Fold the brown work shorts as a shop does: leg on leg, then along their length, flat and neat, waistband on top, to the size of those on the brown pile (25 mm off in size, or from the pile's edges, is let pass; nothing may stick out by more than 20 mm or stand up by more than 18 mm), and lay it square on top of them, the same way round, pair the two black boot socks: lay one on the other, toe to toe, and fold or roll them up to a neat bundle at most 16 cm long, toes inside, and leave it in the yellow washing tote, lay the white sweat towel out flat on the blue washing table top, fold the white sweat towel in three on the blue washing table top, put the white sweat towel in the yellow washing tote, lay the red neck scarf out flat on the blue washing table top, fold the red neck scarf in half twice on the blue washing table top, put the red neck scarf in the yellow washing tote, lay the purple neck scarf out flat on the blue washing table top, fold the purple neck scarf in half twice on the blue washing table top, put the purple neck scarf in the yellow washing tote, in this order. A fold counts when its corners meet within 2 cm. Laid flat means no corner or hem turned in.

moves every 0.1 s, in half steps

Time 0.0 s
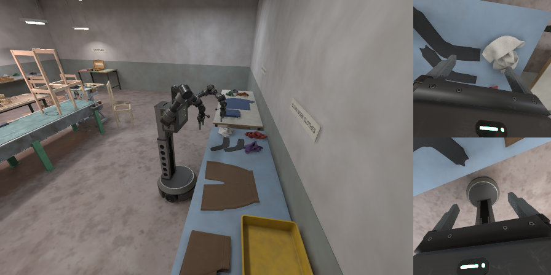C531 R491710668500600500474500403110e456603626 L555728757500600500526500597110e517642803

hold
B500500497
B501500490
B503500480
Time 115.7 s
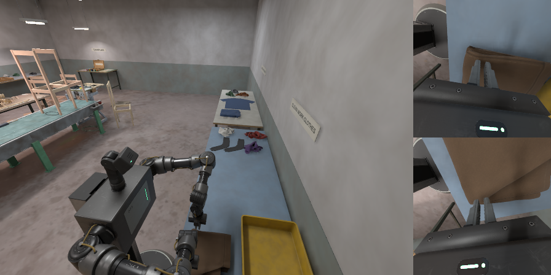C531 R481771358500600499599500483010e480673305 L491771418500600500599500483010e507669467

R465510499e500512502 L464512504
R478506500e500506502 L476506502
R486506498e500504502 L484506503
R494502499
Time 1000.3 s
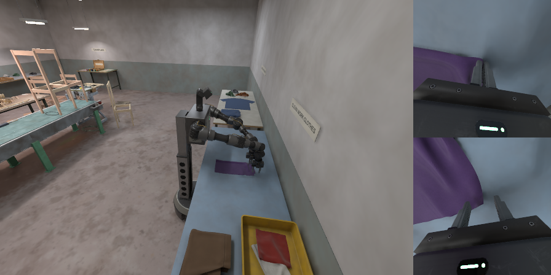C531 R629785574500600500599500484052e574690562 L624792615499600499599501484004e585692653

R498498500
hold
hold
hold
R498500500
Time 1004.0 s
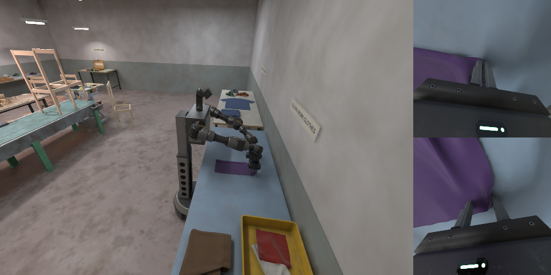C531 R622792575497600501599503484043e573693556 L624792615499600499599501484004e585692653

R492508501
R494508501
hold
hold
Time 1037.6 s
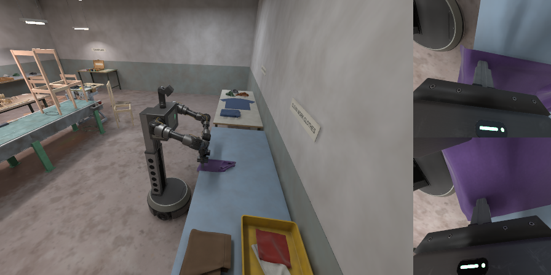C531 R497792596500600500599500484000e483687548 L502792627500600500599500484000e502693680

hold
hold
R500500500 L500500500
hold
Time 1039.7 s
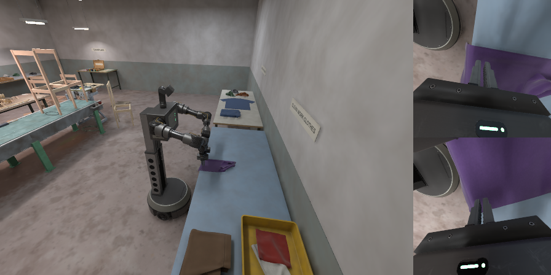C531 R498782596507600499598493484013e483681546 L503782627506600499598493484013e505687682

R504454499497500478500 L504456499497500478500
R506456497496500476504 L506456499496500476504
R504462497497500478500 L506462501499500478500e502464488
R504470497495500481500 L504468499499500480500e501462484
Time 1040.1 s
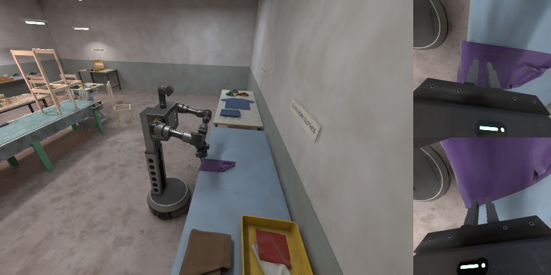C531 R499774595522597497596477484017e484676545 L504774627522597496596477484017e506680681

R504478497497500484500 L502476500497500484500e500470486
R502482498498500488503 L502484500498500488503
R502488500499500492500 L502488502499500492500
R500494500 L500494502499500496500e499484492
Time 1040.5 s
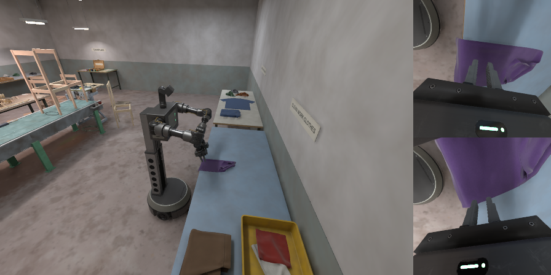C531 R499771595530595495594470484020e484673546 L505770627530595495594470485020e506676679

R500498500500500498500
R500498500
hold
hold
hold
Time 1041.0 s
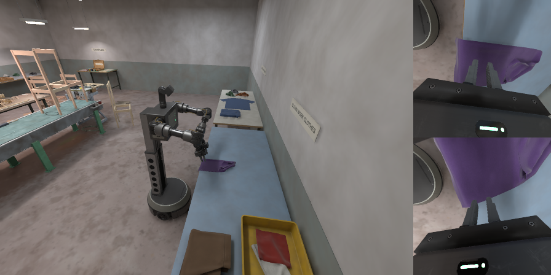C531 R499770595530595495594469484020e484673546 L505770627530595495594469485020e505674679

R500500500 B497500500
B489500500
B477500500
B466500499
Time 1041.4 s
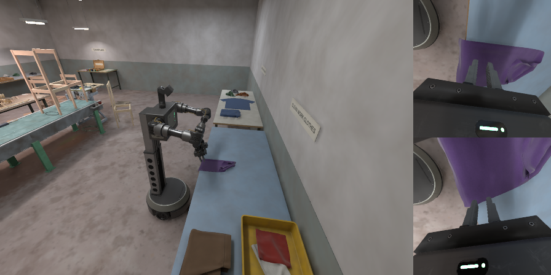C531 R496771595530595495594470484020e479673547 L501771628530595495594470485020e501674679

L492494501 B455500499
B447500499
B441500499
B436500499
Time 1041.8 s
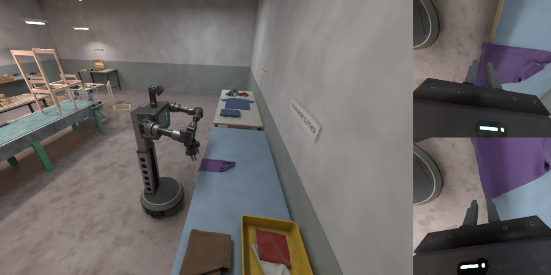C531 R473770599530595495594469484020e458673550 L478770631530595495594469484020e479674682

B433500499
B435500499
B437500499
B442500499
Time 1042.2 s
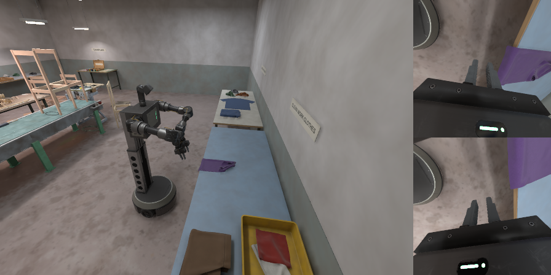C531 R445770603531595495594469484020e429673554 L450770635530595495594469484020e452674687

B449500499
B458500499
B468500500
B480500500
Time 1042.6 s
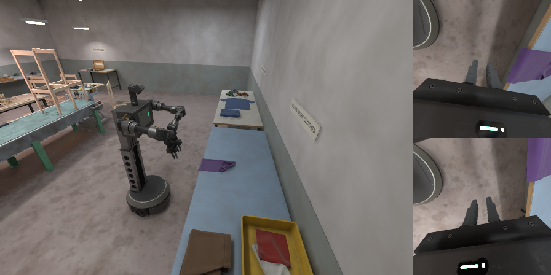C531 R426770606531595495594469484020e411673557 L431770638530595495594469484020e433674689

B492500500
hold
hold
R502506500 L502506500 B500500500
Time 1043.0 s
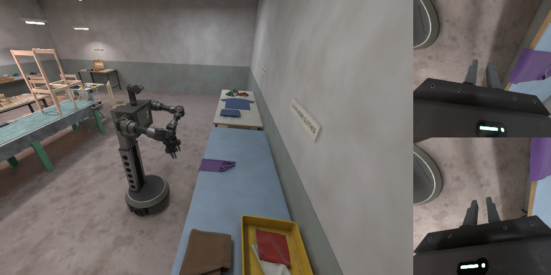C531 R425771606530595495594469484020e409673557 L430770638530595495594470484020e431674690

R496514501e500516500 L496514501e500516500
R496528501e500532500 L496528501e500532500
R498546500e500546500 L498546500e500546500
R504554499e500550500 L504554499e500550500
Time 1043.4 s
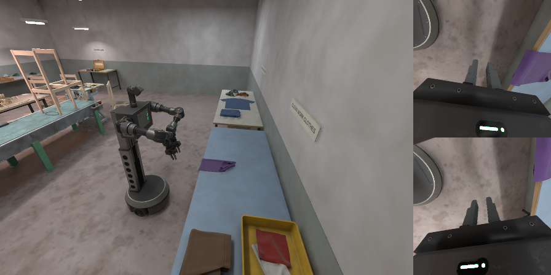C531 R424776606531595495594469484020e409679557 L429776638530595495594469484020e431680690

R502556500e500552500 L502556500e500552500
R500548500e500548500 L500548500e500548500
R498544500e500548500 L498546500e500548500
R498544500e500546500 L498544500e500546500
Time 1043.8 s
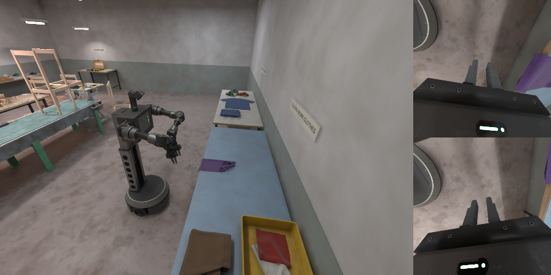C531 R424787606530595495594469484020e409689557 L430787638530595495594469484020e431691689

R500540500e500542500 L500540500e500542500
R502526500e500528500 L500526500e500528500
hold
hold
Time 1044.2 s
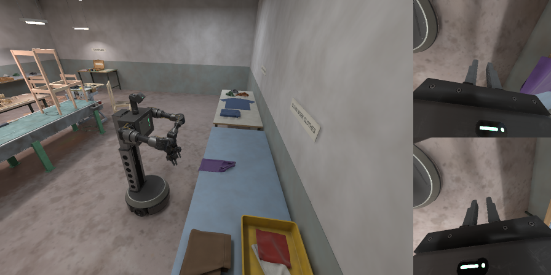C531 R425793606530595495594469484020e409695557 L430793638530595495594470484020e431697690

hold
R498502500
hold
hold
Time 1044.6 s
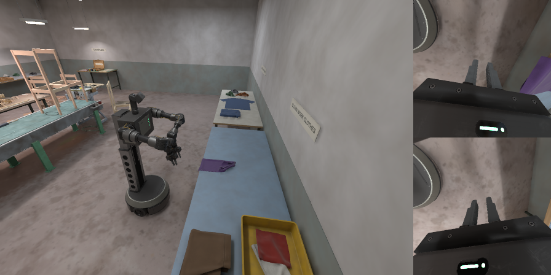C531 R424793606530595495594469484020e409695557 L430793638530595495594469484020e431697689

R502500500500500498500 L504500499500500498500
R506498499499500496503 L506498499499500496503
R514498498499500494500 L514498500499500494500
R523496494498500490507 L522496499498500490507
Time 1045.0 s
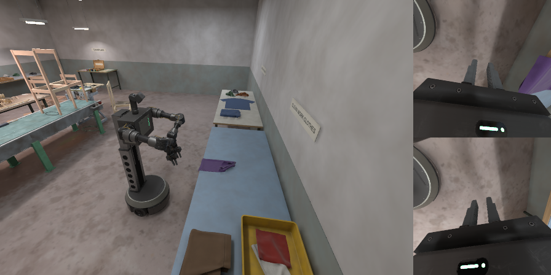C531 R426792606533594495593467484023e409695557 L431792638532594494593467484023e431696689

R533496493497500484500 L534496497497500484500
R541494491497500480505 L542494495497500480505
R547494490496500476500 L550492496496500476500
R555492487496500472506 L556492495496500472506
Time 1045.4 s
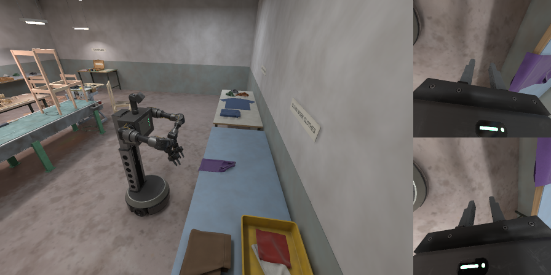C531 R434791604545589493588455485032e408696557 L439791637544589492588455485032e431696689

R559492487495500470500 L560492495495500470500
R559492487495500468506e501508504 L560492495495498468506e496504485
R557492489495498468500e499510506 L558492495495498468500e494506485
R557492491495498468505e500512502 L556492493495500468505e494508485
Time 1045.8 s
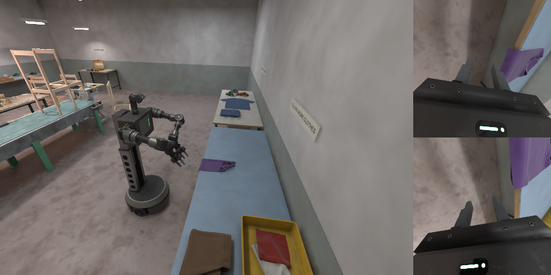C531 R446790601563577490576436487044e409698558 L452790636563577490576437488044e430697686

R555492489495500468500e498516500 L554492493495500468500
R551494490495500468506e498514502 L552492494495500468506e497526494
R549494490495498468500e498514498 L550494494495500468500e495538505
R547494490495498468505e498512500 L548496494495500468505e495542509
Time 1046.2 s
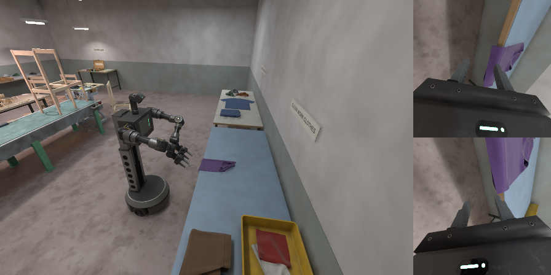C531 R457789599578561488560421490055e408701558 L463788634578561487560421490055e429702685

R543498491495500468500 L546500495495500468500e495542507
R541504491495500470500 L542506495495500468500e492540501
R528504496497500478500e508504525 L528506498497500478500e494528501
R512502500e493518483 Le498512500
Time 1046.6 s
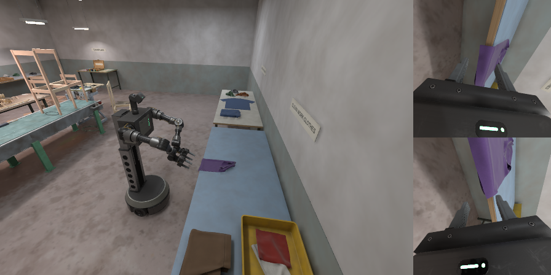C531 R465789598589544486543410493060e410702563 L471789633589544486543410493060e428710686

Re485524458
Re484522460
Re482524462
Re483524468
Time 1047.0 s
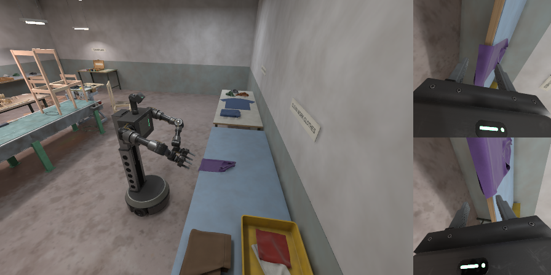C531 R465789597589543485543410493060e406708554 L471789633589543486543410493060e428710686

Re484526474
Re482528475
Re482530479
Re481534481
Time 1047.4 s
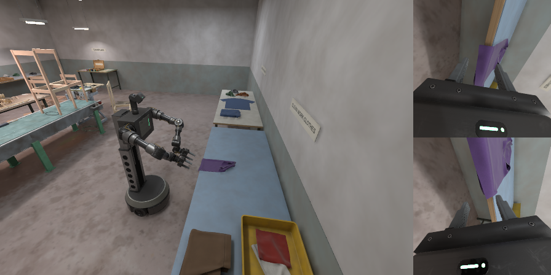C531 R465789597589544485543410493060e402714549 L471789633589543486543410493060e428710686

Re479538483
Re477540483 L500500502
Re476542488
Re474546490
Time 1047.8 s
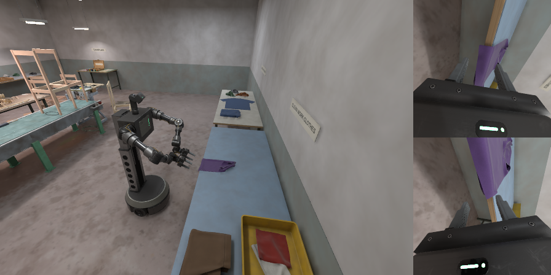C531 R465789597589544485543410493060e396723545 L471789633589543486543410493060e428710686

Re472548492
Re469554495
Re465556495
Re459560498
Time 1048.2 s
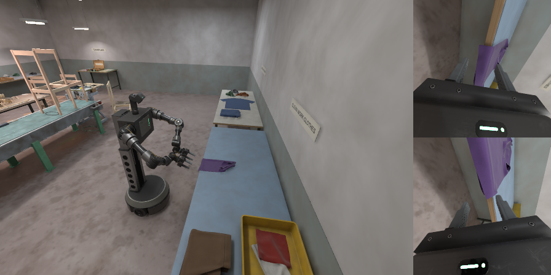C531 R465789597589544485543410493060e390734543 L471789633589543486543410493060e428710686

Re458560503
Re457562507
Re453564512
Re450564516
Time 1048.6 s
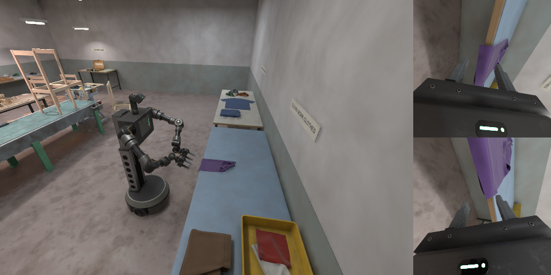C531 R465789597589544486543410493060e380747544 L471789633589543486543410493060e428710686

R500498500500500498505e447564523 L500500500500500500505
R510506498498500490500e462552528 L508508499499500492500
R524518496497500478510 L522522497497500480510e487528484
R536526494495500470500 L534530495496500472500e480540477
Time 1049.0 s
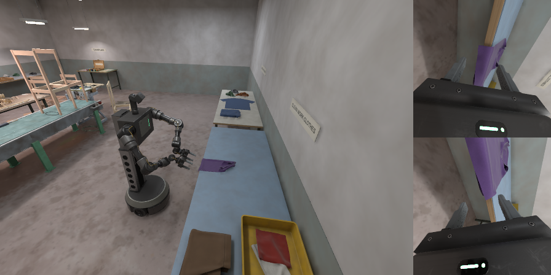C531 R468791597592537485537407494070e373758550 L473791633592537485537407494070e427712684

R538526496495500468500 L540532496495500468500e473548472
R538518496496500472500 L538522494495500470500e473544470
R534510497496500476500 L533512493496500476500e479538481
R534504497499500478500 L533508491497502480500e489540510
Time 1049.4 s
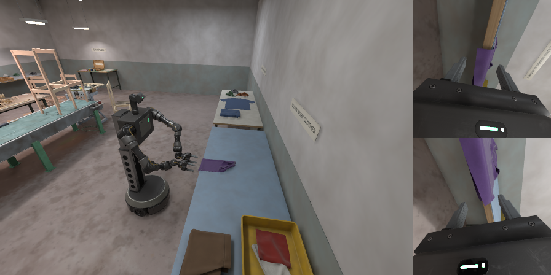C531 R475794596597518484518402497070e374761558 L481796632597518485518402497070e421721679

R532502497499500482503 L533508493497502482503e493550533
R532502497498500486500 L532504499498500486500e489562544
R530500497498500488500 L531498501498500486500e479562534
R530498495498500488500 L531494501498502486500e474558516
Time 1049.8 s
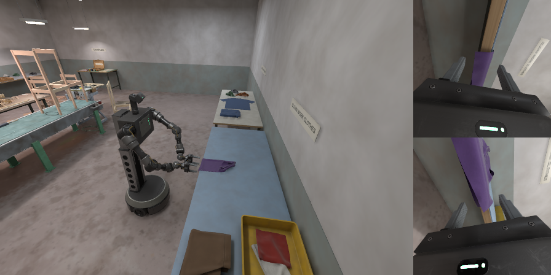C531 R482795595598507484507400499073e376762566 L488797631599508485507400499073e419733686

R531498493498500490500 L532496495498502488500e471546498
R536500494499500494500 L536498494499502492500e472538492
R534500495499500496500 L531500493499502494500e474532488
R528500496 L526500496e476526490
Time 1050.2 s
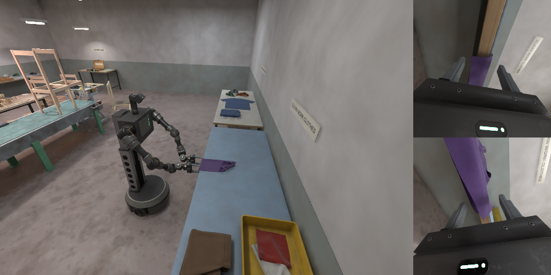C531 R489795594599501484501400500073e379761572 L495796629599501484501400500073e413741684

R520498497500500498500 L518500497500500498500e482520491
R514498498 L510500500e487514494
L504500499e491508497
R502500500
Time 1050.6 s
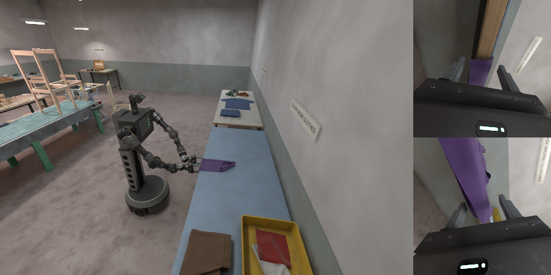C531 R492795593599500484500400500073e381760576 L498796629599500484500400500073e410744683

hold
hold
hold
R500498500 L500498500
R500496500 L500496500e499506504
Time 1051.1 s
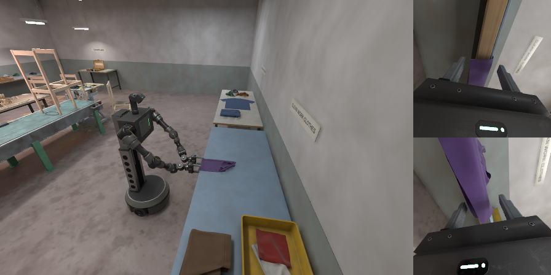C531 R492795593599500484500400500073e381761575 L498796629599500484500400500073e410744683

R500494500 L500494500e499506506
R500492500 L500494502e501504506
R500490500 L500492500e503498506
R498490500 L500492500e505498507
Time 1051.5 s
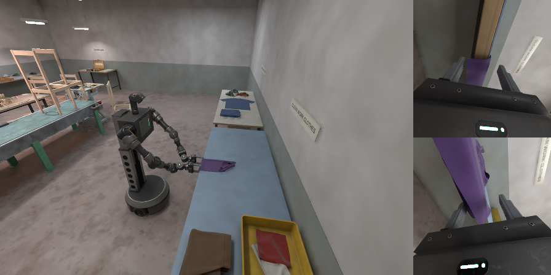C531 R492793593599500484500400500073e381760574 L498795629599500484500400500073e410745684

R498490500 L500488500e506496509
R500490500 L498488502e507496509
R500490500 L498488500e506496509
R494492501 L494492501e503500508
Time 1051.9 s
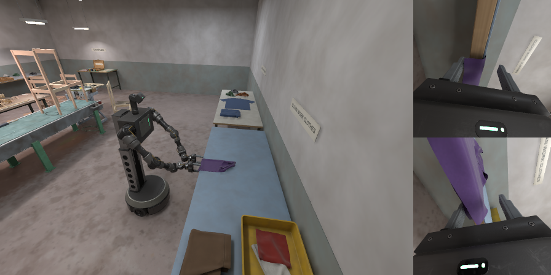C531 R492791593599500484500400500073e381760572 L498792629599500484500400500073e412744686

R490496502 L490494502e503500508
R488498502 L488498502e501502508
R488498502 L488498504e501504508
R490496502 L488496504e501504508
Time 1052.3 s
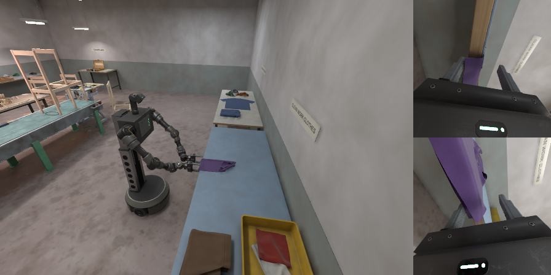C531 R490791593599500484500400500073e380760570 L495792630599500484500400500073e412744688

R490496502 L490494502e501502508
R490494502 L490492500e503500508
R492494501 L492490501e503500508
R494492501 L492490501e503500508
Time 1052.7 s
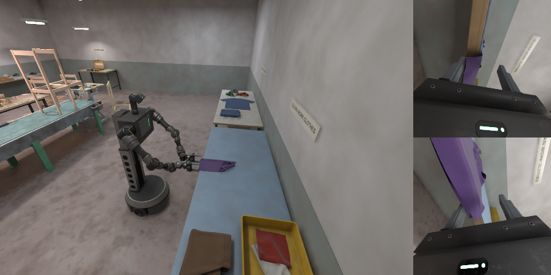C531 R488789594599500484500400500073e380760568 L493790630599500484500400500073e413745690

R494492501 L492492501e501500506
R494492501 L492492501e501500506
R494492501 L494490501e501500506
R494492501 L494488501e503502506
